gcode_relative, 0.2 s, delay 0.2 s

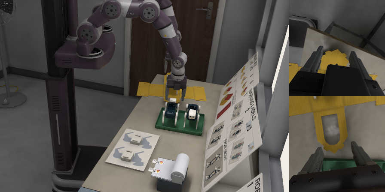R 491 -168 860, 0 15 -99, 100 0 0, 72. L 494 202 848, 0 0 -100, 100 -3 0, 70. Base. Camera 346 -1619 1636, -1 88 -47, 100 4 5

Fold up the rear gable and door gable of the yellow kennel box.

T1 G91 G1 X-1.5 Y-1.1 Z-7.1 A-1.7 B0.0 C-0.1 S72.0
T2 G91 G1 X0.3 Y-0.2 Z-3.0
